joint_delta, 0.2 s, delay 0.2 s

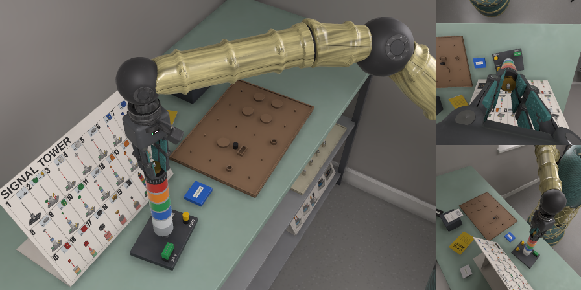R joints 129 -11 55 52 -34 -88 65, 806 250 305, -1 0 -100, 28 96 -1, 24. Torso joints 518. Base. Camera 307 757 1122, 37 -57 -74, -84 -54 0

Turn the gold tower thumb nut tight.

R532471416497589520967476 T499 B500500500
